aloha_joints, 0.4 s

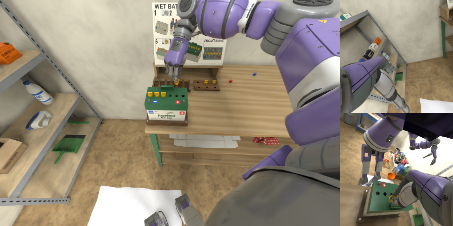R joints 115 50 -99 74 133 -94 -101, 466 -242 1067, -1 3 -100, -56 83 3, 0, tips 15 37 124, 17 53 125, 6 46 63, -11 43 56. L joints 3 54 49 134 69 -98 15, 331 398 1095, 0 0 -100, -100 0 0, 96, tips 15 12 123, 21 -106 124, 4 -106 125, -13 -107 122. Torso joints 486. Base. Head -27 53. Camera 122 -34 1369, 53 -28 -80, -46 -89 0
[0.060, 0.946, 0.859, 2.341, 1.204, -1.719, 0.254, 1.00, 0.015, 0.012, 0.123, 0.021, -0.106, 0.124, 0.004, -0.106, 0.125, -0.013, -0.107, 0.122, 1.999, 0.877, -1.732, 1.296, 2.320, -1.633, -1.755, 0.00, 0.015, 0.037, 0.124, 0.017, 0.053, 0.125, 0.006, 0.046, 0.063, -0.011, 0.043, 0.056, 0.486, 0.000, 0.000, 0.000, -0.479, 0.931]

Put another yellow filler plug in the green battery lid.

[0.057, 0.944, 0.854, 2.342, 1.199, -1.716, 0.253, 1.00, 0.015, 0.012, 0.123, 0.021, -0.106, 0.124, 0.004, -0.106, 0.125, -0.013, -0.107, 0.122, 1.982, 0.759, -1.781, 1.348, 2.266, -1.695, -1.963, 0.00, 0.019, 0.051, 0.120, 0.018, 0.042, 0.121, 0.006, 0.046, 0.062, -0.011, 0.043, 0.056, 0.488, 0.000, 0.000, 0.000, -0.479, 0.930]
